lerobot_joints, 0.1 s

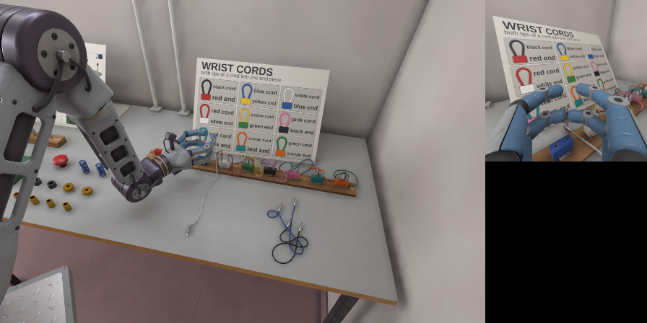R joints -44 42 129 26 -82 85, 847 365 102, 95 31 -1, 31 -95 1, 18, tips 19 -11 141, 18 23 146, -18 9 130, -18 -8 131. Torso joints 300. Camera 601 -259 622, 38 63 -67, 87 -49 3
{"j1.pos": -44.1, "j2.pos": 41.9, "j3.pos": 129.1, "j4.pos": 26.3, "j5.pos": -81.6, "j6.pos": 85.4, "grip.pos": 14, "thumb_x.pos": 18.7, "thumb_y.pos": -11.0, "thumb_z.pos": 140.8, "index_x.pos": 18.4, "index_y.pos": 22.6, "index_z.pos": 145.5, "middle_x.pos": -18.4, "middle_y.pos": 9.3, "middle_z.pos": 130.2, "ring_x.pos": -18.4, "ring_y.pos": -8.0, "ring_z.pos": 130.6, "t1.pos": 299.5}

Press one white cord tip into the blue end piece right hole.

{"j1.pos": -44.2, "j2.pos": 42.6, "j3.pos": 129.1, "j4.pos": 26.4, "j5.pos": -81.9, "j6.pos": 86.1, "grip.pos": 14, "thumb_x.pos": 18.7, "thumb_y.pos": -10.7, "thumb_z.pos": 140.5, "index_x.pos": 18.4, "index_y.pos": 22.2, "index_z.pos": 145.1, "middle_x.pos": -18.4, "middle_y.pos": -17.4, "middle_z.pos": 108.8, "ring_x.pos": -18.4, "ring_y.pos": 19.9, "ring_z.pos": 107.6, "t1.pos": 299.5}
